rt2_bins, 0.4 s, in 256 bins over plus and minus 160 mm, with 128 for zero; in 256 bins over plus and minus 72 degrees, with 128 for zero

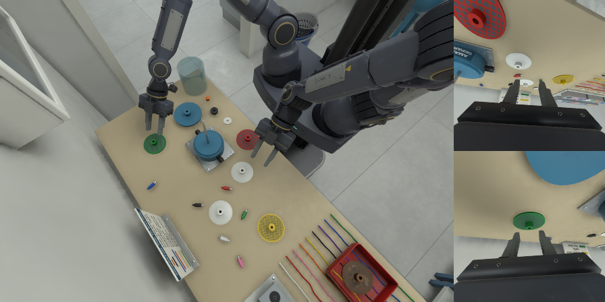R 608 -243 59, 57 30 -77, -47 88 0, 40. L 393 97 98, 62 16 -76, -25 97 0, 40. Base. Camera 619 238 746, -22 -33 -92, -79 62 -3

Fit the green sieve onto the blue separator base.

0 128 128 128 128 128 128 163 142 110 105 128 128 121 163 128 128 128
